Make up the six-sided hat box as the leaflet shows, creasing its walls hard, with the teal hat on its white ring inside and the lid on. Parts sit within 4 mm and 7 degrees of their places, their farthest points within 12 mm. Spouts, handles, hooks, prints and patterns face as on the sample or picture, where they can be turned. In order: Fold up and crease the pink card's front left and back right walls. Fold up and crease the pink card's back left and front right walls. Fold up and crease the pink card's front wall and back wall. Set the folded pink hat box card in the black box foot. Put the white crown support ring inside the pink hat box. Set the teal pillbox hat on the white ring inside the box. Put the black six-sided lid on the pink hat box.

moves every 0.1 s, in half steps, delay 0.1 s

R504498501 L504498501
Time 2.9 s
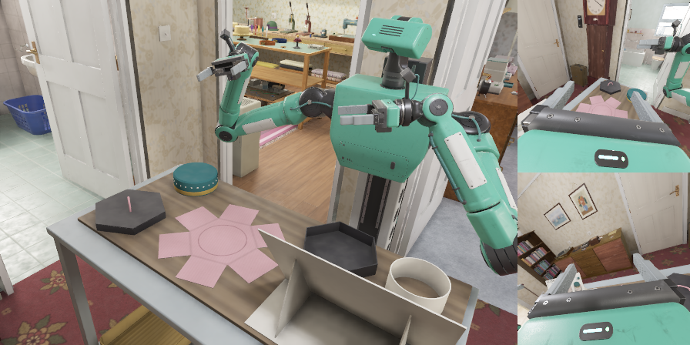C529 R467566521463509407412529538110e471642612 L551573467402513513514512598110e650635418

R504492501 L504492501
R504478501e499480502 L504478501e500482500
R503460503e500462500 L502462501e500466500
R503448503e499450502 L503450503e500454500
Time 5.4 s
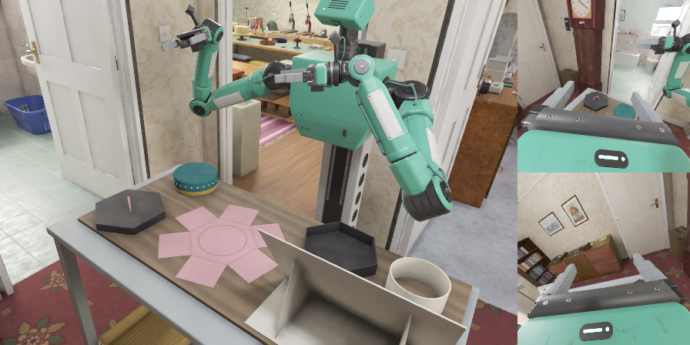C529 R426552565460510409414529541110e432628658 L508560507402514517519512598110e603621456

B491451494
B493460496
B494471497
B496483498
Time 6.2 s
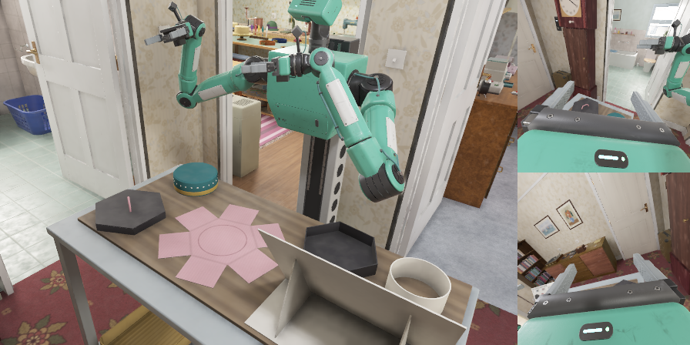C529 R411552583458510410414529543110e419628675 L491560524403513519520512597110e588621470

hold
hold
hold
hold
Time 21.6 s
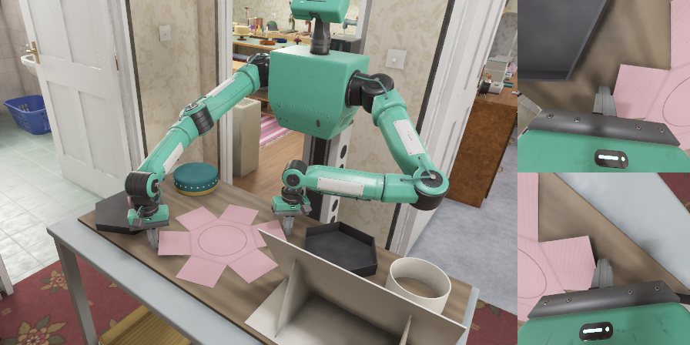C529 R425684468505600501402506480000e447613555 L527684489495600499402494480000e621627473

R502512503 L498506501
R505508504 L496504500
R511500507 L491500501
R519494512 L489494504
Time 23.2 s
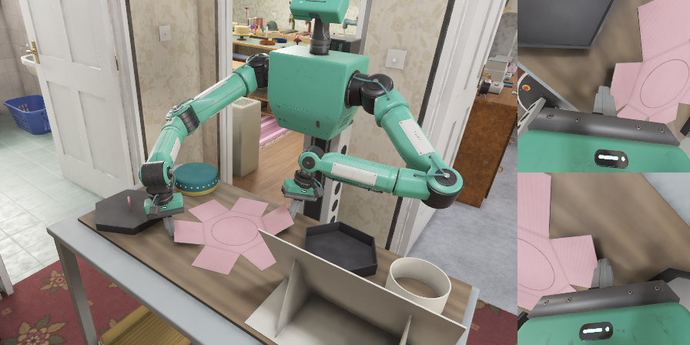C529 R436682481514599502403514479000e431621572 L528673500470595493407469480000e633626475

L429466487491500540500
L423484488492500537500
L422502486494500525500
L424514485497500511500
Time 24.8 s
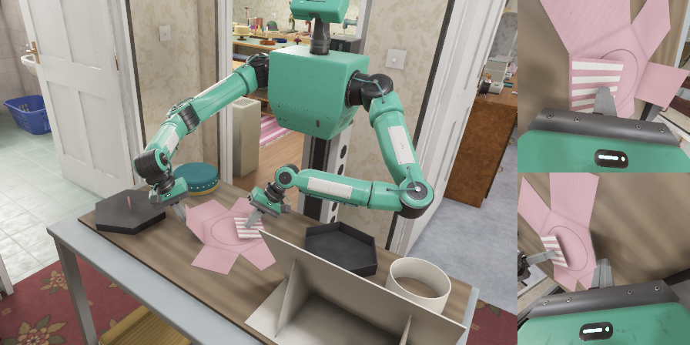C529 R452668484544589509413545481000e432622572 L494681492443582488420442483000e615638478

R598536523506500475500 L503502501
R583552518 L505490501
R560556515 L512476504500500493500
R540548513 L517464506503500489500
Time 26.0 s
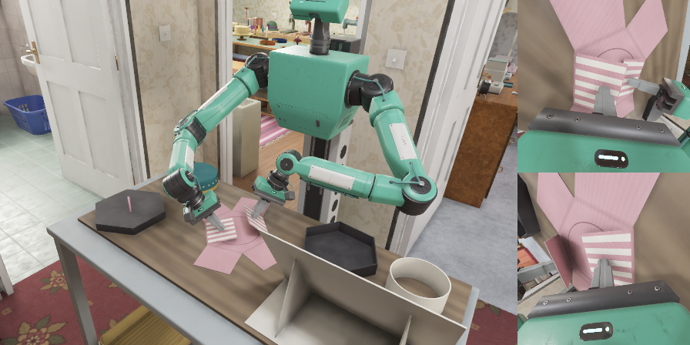C529 R474682489556582512420558483000e437634575 L500671494454588490414453482000e614631474

R476444498495500519500 L517472506504500484500
R459426494492500530500 L521468508503500482500
R444418492491500536500e475442489 L528462509503500482500
R436418487490500538500e478440487 L533458508504500479500
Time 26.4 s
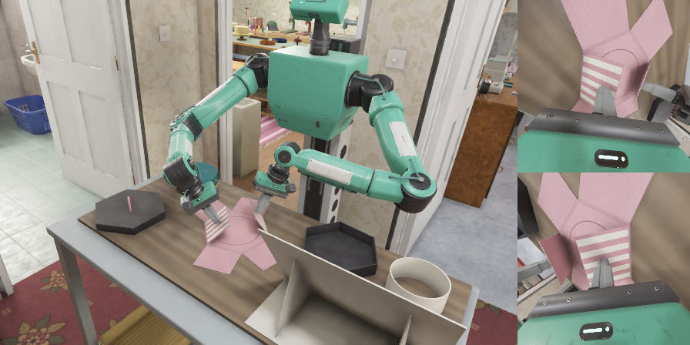C529 R470672488545589510413546482000e433628575 L503666494463593492409462481000e612628472

R440430489490500538500 L540454509505500474500
R453446491494500536500 L538454510507500468500
R473470498496500524500 L526468508504500476500
hold
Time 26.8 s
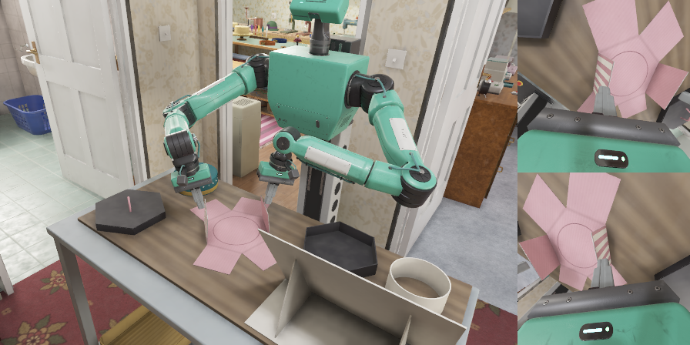C529 R458658486520598504404520480000e428616574 L511658496480598496404480480000e608621469

R499498503
R501498502
hold
hold
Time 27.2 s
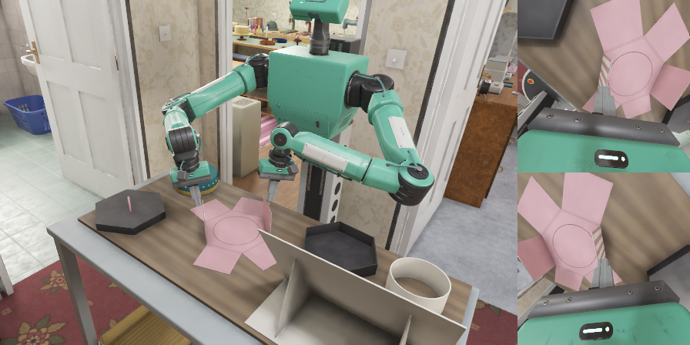C529 R456657485516599503403516480000e428615574 L512656496485599497403484479000e606620468

R501500502 L501500502
hold
R501500502 L501500502
L501500502
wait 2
R493500509501504502500 L507498496500506500500
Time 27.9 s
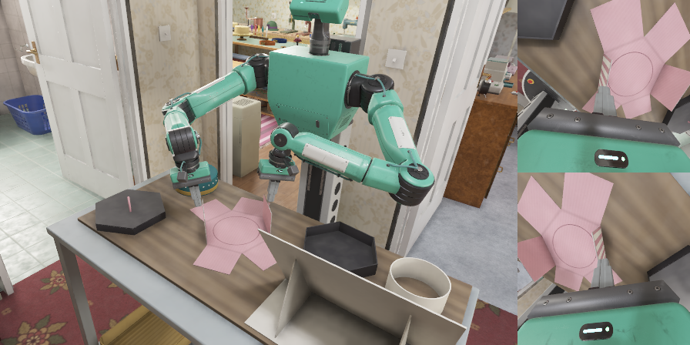C529 R457657485516599503403516480000e428615574 L512657496485599497403484479000e607620468

R487500517501512502500 L517500490499512498500
R480502528499522503500 L529502478500522496500
R473502537499530505500 L538504470500530496500
R467506546499536505500 L540506462500534496500
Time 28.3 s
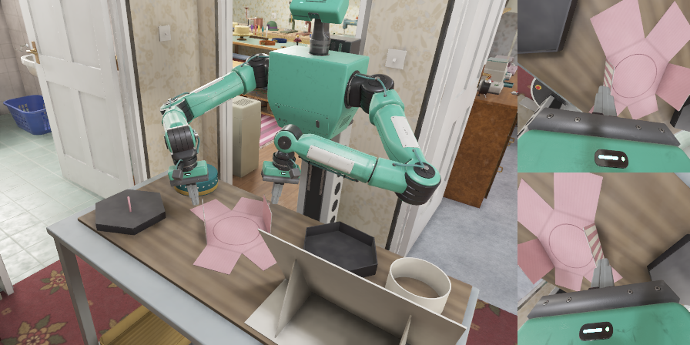C529 R452658490514599501401514494000e424616579 L517657492487599499401486494000e613618468

R469508549500538504500 L540508458501536495500
R475516555501538506500 L534514452500538493500
R481522558501538506500 L525520448499538494500
R491528563503538505500 L513528443497538495500
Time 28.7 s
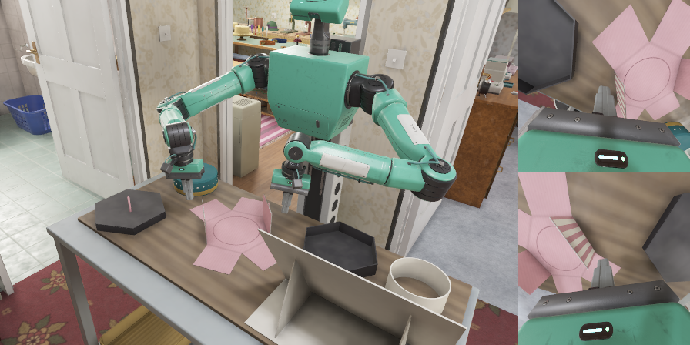C529 R447661501509600498403509521000e418619591 L524660481491600502403490520000e621616468

R495532566503538505500 L505532439496538493500
R501536567503538505500 L501536436496540493500
R502538569503538505500 L500536434497540495500
R503536568503536505500 L499538436497538495500
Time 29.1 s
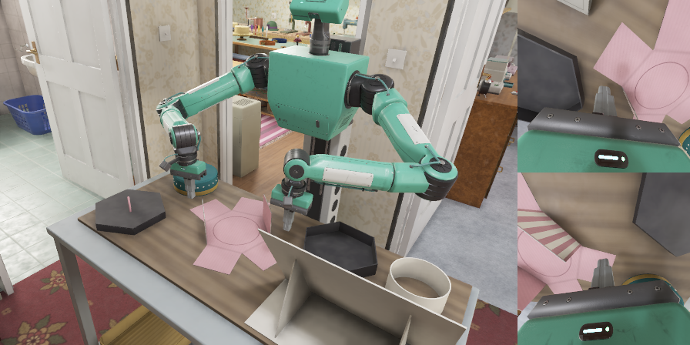C529 R447669514505600498412505547000e414624603 L525668468495600502412495547000e621616468

R504536565503536505500 L498538438497536495500
R505538560503534505500 L495538445497532495500
R507540551504530502500 L493538453498530497500
R512542539503524501500 L490540464496524498500e476504498
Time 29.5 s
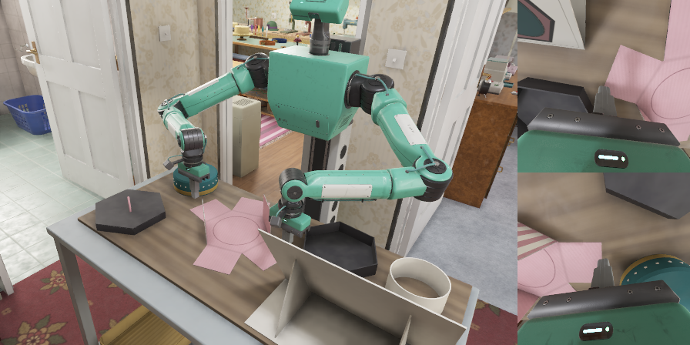C529 R448677526501600499426501567000e413628613 L524676456499600501425499567000e617617468

R515542528501518502500 L488540472497518499500
R516534516501512502500 L485534486498514501500
R517526506500508500500 L485526498500510500500
R515514498500504500500 L487512505
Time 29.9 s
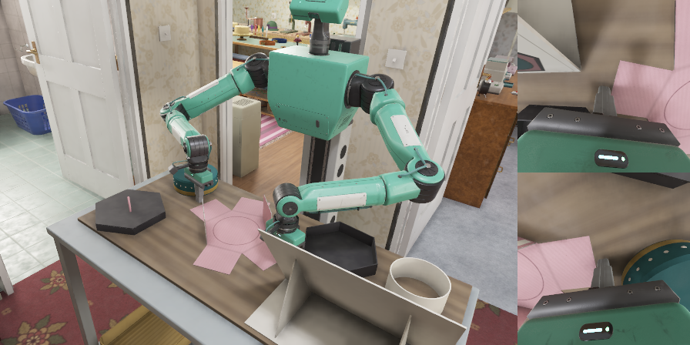C529 R451684530500600500433500574000e415632616 L521684452500600500433500574000e612618468

R511502496500502500500 L489502509
R509494495 L491498508
R505486497 L492490507
R503472498 L495474508
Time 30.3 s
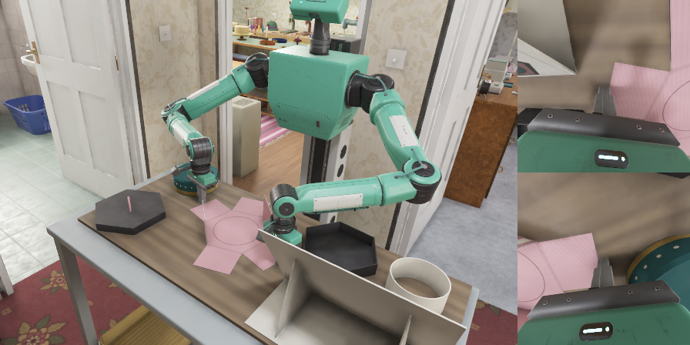C529 R452684530500600500434500575000e415633615 L520684452501600500434500575000e611618468

R507460496 L495460510
R509452492 L492452514
R512452488 L489452516
R512462488 L489460516
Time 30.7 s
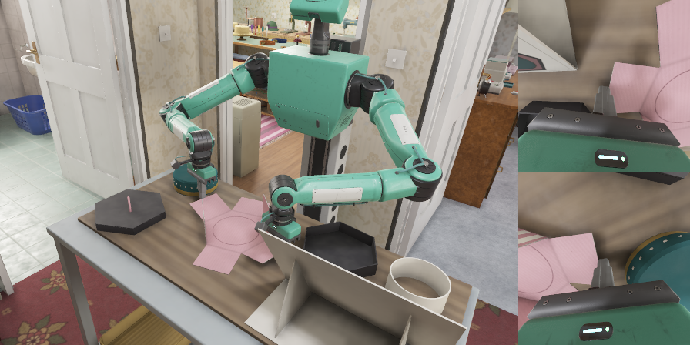C529 R453677529500600500434500575000e414631613 L518676454501600500433501575000e611616467

R509476492 L493474511
R503498501496500498500 L499498503502500503500
R493518509495500496500 L507520496505500504500
R488536514495500496500 L513536490505500504500
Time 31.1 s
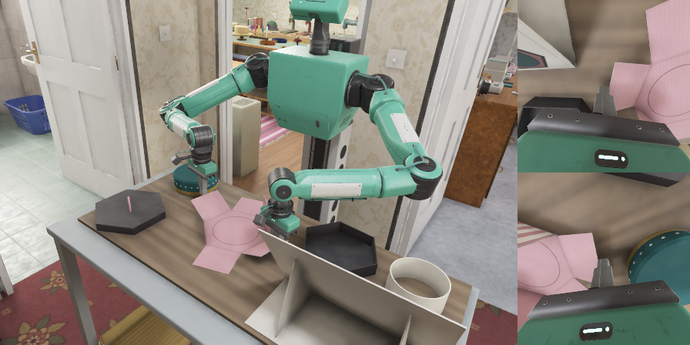C529 R454674528501600499434501575000e414629611 L517673454499600500434499575000e610614467

R486542515495500496500 L514542489505500504500
R489540513495500496500 L513540490
R496532509 L510532494502500503500
R499522505 L503522498
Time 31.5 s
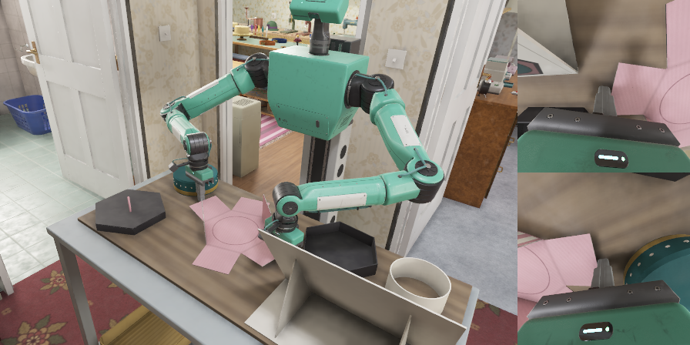C529 R451683530504600496434506575000e414633619 L520683452497600504434495575000e613618468

R499514503 L503514501
hold
L501506502
hold
hold
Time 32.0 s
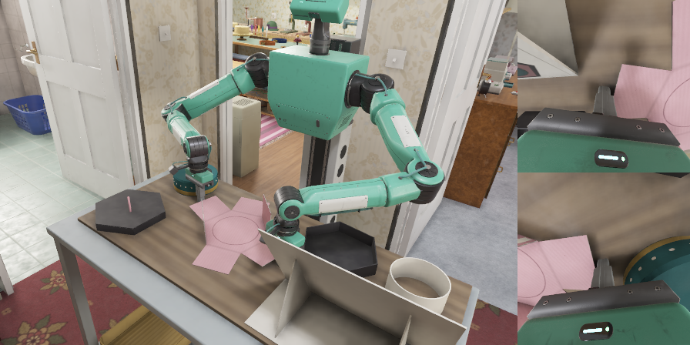C529 R451685531504600496434506575000e414633619 L520684452496600504434495575000e613619468

R502502499 L498504504
R502498496 L495502508
R503494493500498500500 L491498512
R501490490500496500500 L489494521501498502500
R488488488497490499500 L495488531501490502500
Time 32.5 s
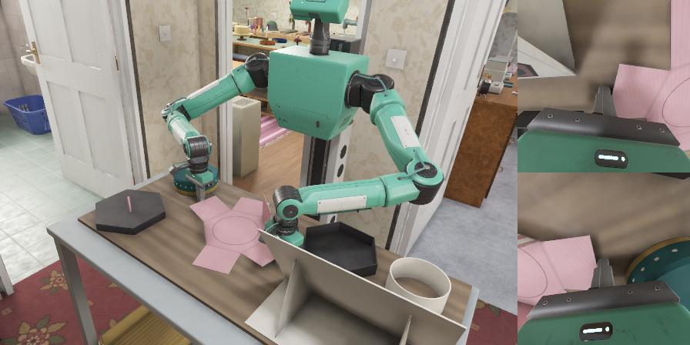C529 R451684529504600496433505574000e415633618 L519684453496600504433495574000e613619468

R475490485496484498500 L505484539503482501500
R462492479496474498500 L511486554504476502500
R454494474496468498500 L516490565503470505500
R455498471495466496500 L515494568503468505500
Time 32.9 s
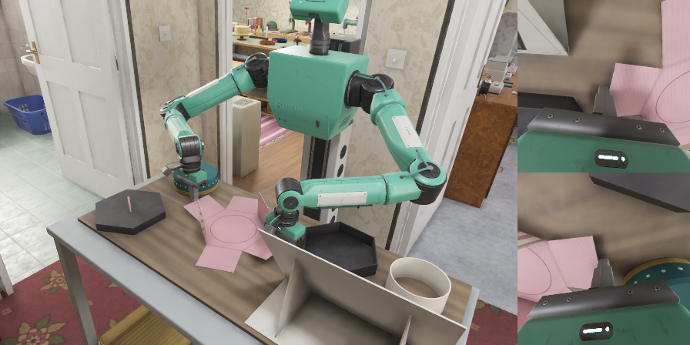C529 R443683525506600495422507562000e413630617 L521681463494600504422493562000e617620469

R460498473497470495500 L511498566503470505500
R471498478498476497500 L506498552504476502500
R482498485496484498500 L504498537504484502500
R493500492495490496500 L497488523505492509500
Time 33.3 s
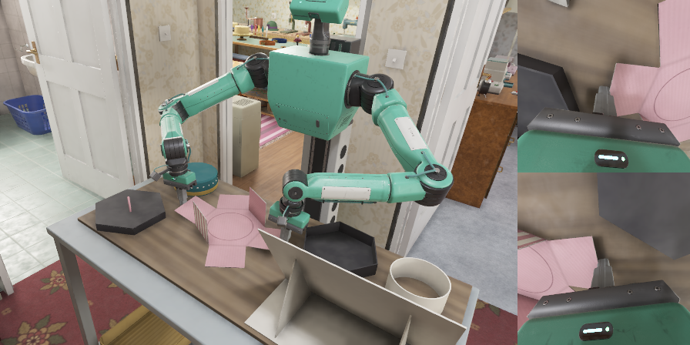C529 R436683521509599496413510549000e413628615 L523681472492600505413491548000e621622470

R499498498496496493500 L492474514509498515500
L484460512513500525500
L473452516517500532500
L459450525519500535500
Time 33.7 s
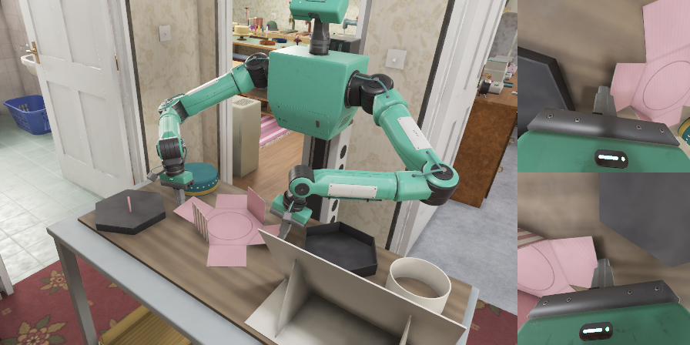C529 R436683521512599494413514547000e413628616 L521675475479597511414476545000e625621471

L446454530519500535500e502506503
L435470536519500535500
L430484539518500534500
L430502539511500522500
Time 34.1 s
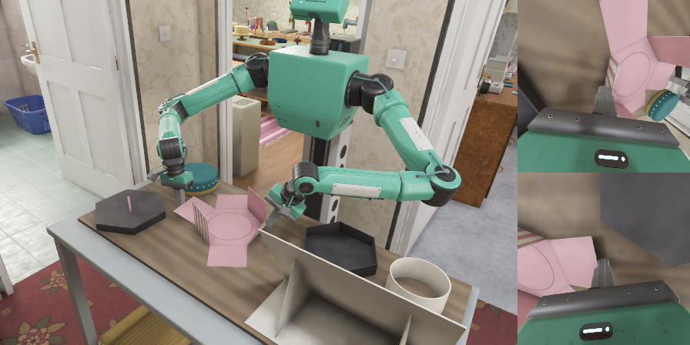C529 R436683521512599494413514547000e413628616 L507667482453585525425447540000e626625473

L434516537505500509500
L437528535502500503500
L443538534
L454548528
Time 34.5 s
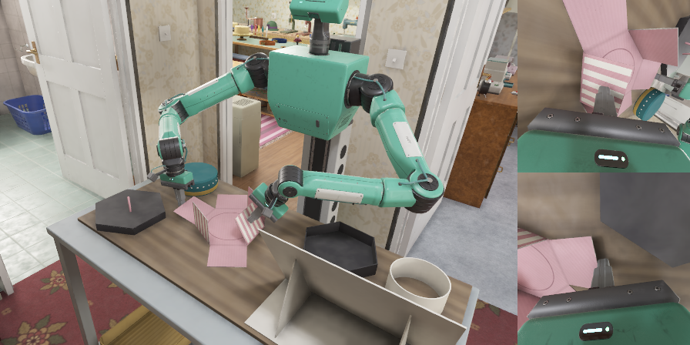C529 R436683521512599494413514547000e413628616 L495672488449582527428443538000e618630473

R501496502499500498500 L464550522
R504492500497500495500 L478544513
R508482498494500490500 L489530509
R523458491488500479500 L496518505
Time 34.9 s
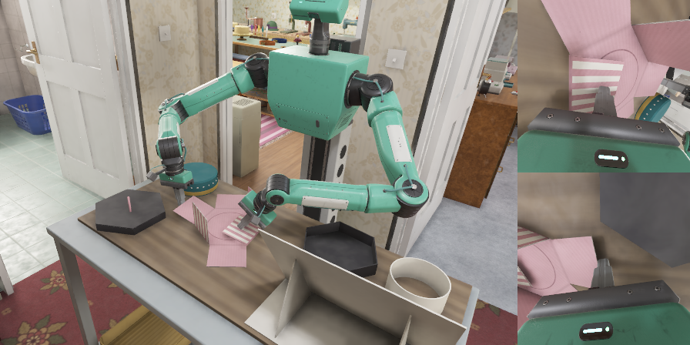C529 R436681520516598492413518546000e412628617 L489680492449582527428442538000e610636476

R538440482485500472500
R563436469482498466500 L498516504
R582446458481498465500
R594474451481500465500
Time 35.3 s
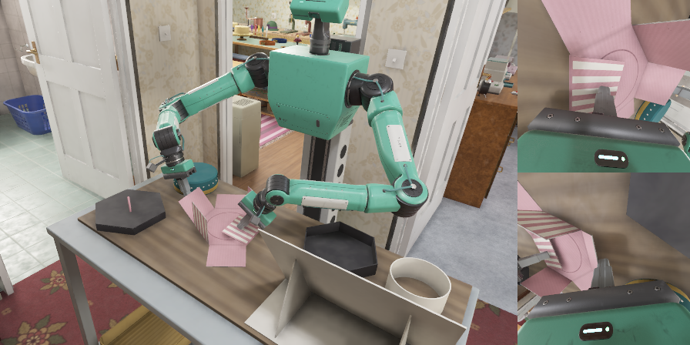C529 R448669514537591480420542542000e413630617 L488681492449582527428442538000e610636476

R596506450484500465500 L500514504
R589536454488500477500 L502504503
R574550460 L504492502
R556552473 L511476498496500493500
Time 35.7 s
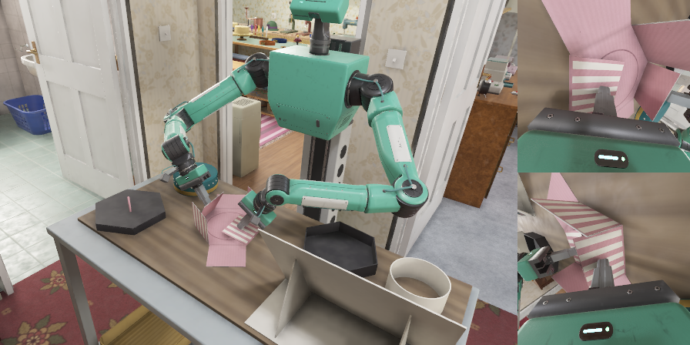C529 R464673506551582473428558539000e418637612 L488680492449582527428442538000e610636476

R539548484 L516464495494500490500
R521538492 L516466495495500491500
R512526497 L513478495496500493500
R503516501 L511484496497500495500
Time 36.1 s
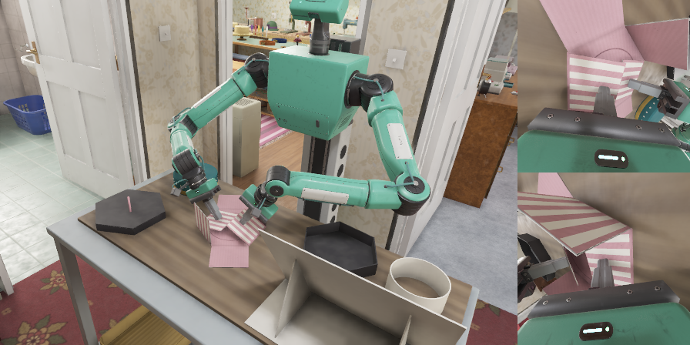C529 R471682502551582473428558538000e423642608 L491675491454585524425448540000e609632474

L510484494497500495500
L512486493499500494500
R501510502 L512486493499500494500
R498494504505500504500 L513484495495500491500
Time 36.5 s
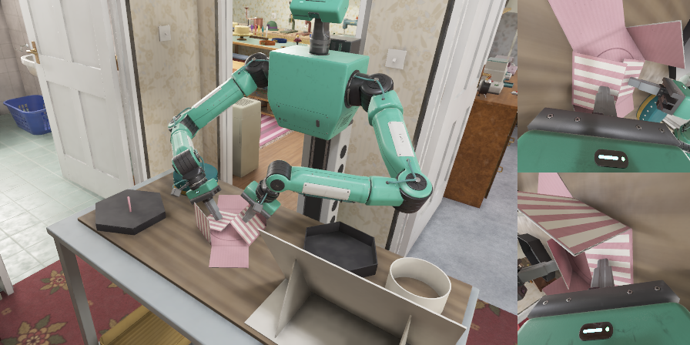C529 R471682502551581472428558538000e423643608 L493672489457587523423452541000e610630472

R492474507505500509500 L515480493493500488500
R479446515509500518500 L515474494491500485500
R464426522514500527500 L519468493490500483500
R450418530518500534500 L525462492490500483500
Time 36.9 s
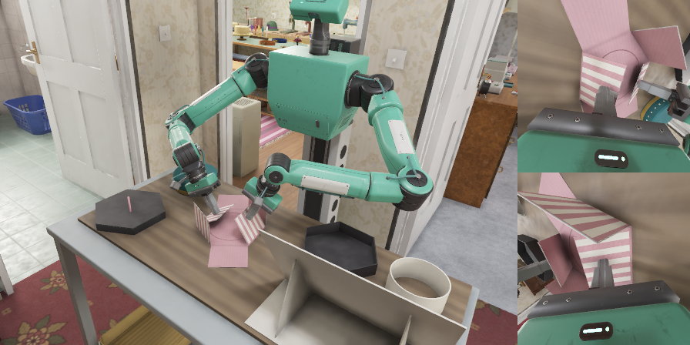C529 R466673504541588478422547542000e419635606 L497667487467593517418463544000e607624470

R442420532519500535500 L533456485491500482500
R446428530519500535500 L537452480488500477500
R457444526518500534500 L535454481485500472500e474450483
R476468514512500521500 L522470489489500481500e477462488
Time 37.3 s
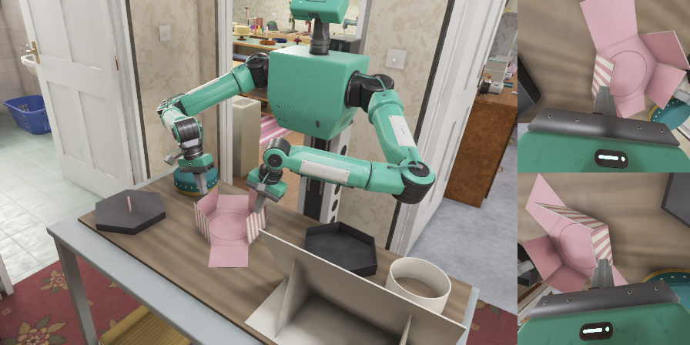C529 R456658510518598490414520546000e414622601 L504658484482598509413480546000e605616467

R491488508505500509500 L510488497495500491500e490482495
Le496500500
hold
hold
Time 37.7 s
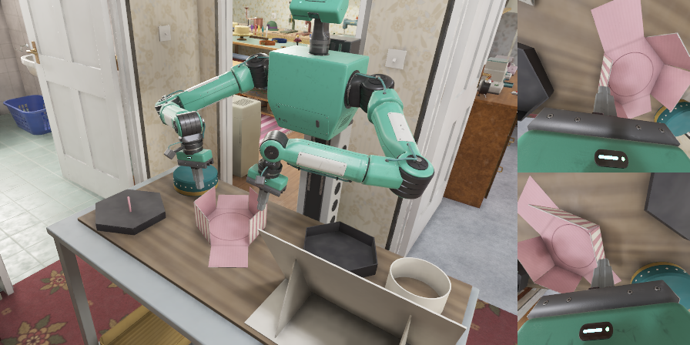C529 R454657511514599492413516547000e414620600 L505656483486599507413484546000e604613466

R501502509500504500500 L503500493500506500500
R502502520501512502500 L503500482499512498500
R502502534502522503500 L506502466498522497500
R503504545504530502500 L507504454498530497500
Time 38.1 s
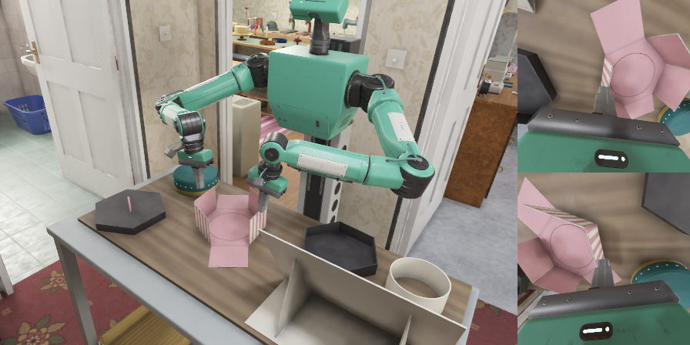C529 R454658513513599492416515552000e414621602 L505657481487599507416485551000e604613466

R504508554504534502500 L507506445498534497500
R508510556505536504500 L502508441495536496500
R516516558505538504500 L493514441495538496500
R524522556505540504500 L482522443493540497500
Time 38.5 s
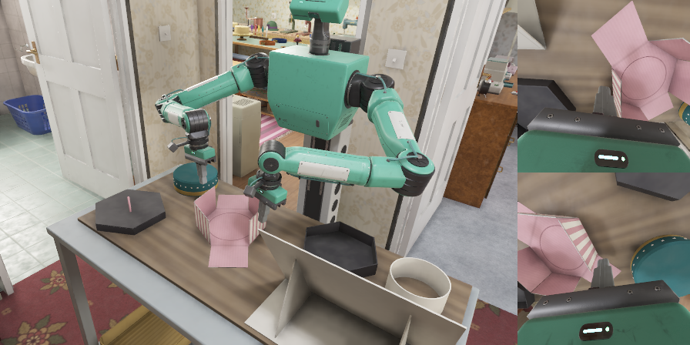C529 R455660524508599492431511571000e412622610 L506658469492599508431489571000e604611466

R532528553507538503500 L471528447493540497500
R541532553507538503500 L463532450493538497500
R544536553505538501500 L459534450493538497500
R545536552505538501500 L457536451493538497500
